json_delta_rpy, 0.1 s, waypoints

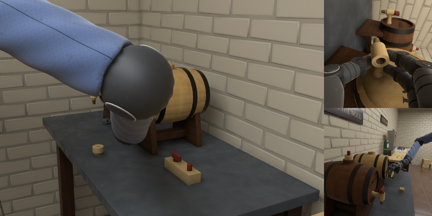R 578 310 144, 1 99 -14, -7 14 99, 17, tips 0 -19 176, 15 20 178, -15 20 178. Camera 512 -1017 521, 14 96 -26, 99 -14 1

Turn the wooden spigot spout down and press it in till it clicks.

{"arm": {"position": {"x": 0.8, "y": -0.8, "z": 0.7}, "rotation": {"roll": -1.5, "pitch": 0.3, "yaw": 0.0}, "grip": 0.01, "thumb": {"thumb_x": 0.0, "thumb_y": 15.3, "thumb_z": -6.5}, "index": {"index_x": 0.0, "index_y": -11.8, "index_z": -4.7}, "middle": {"middle_x": 0.0, "middle_y": -14.6, "middle_z": -5.7}}}
